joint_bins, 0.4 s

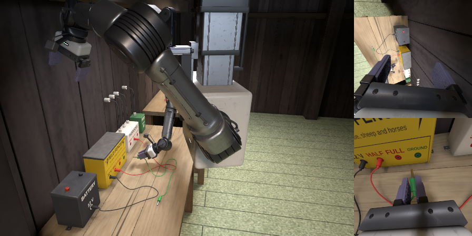R joints 13 79 -88 109 -54 -59 -39, 294 -493 85, 85 -19 -49, -21 -98 1, 15. L joints 146 21 -110 91 125 -74 125, 486 31 735, 38 -18 -91, 79 -45 42, 94. Torso joints 558. Base. Camera 243 834 887, -12 -91 -39, -99 13 0

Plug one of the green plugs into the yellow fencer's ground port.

137 118 131 107 139 136 131 0 128 128 128 128 128 128 128 255 128 128 128 128
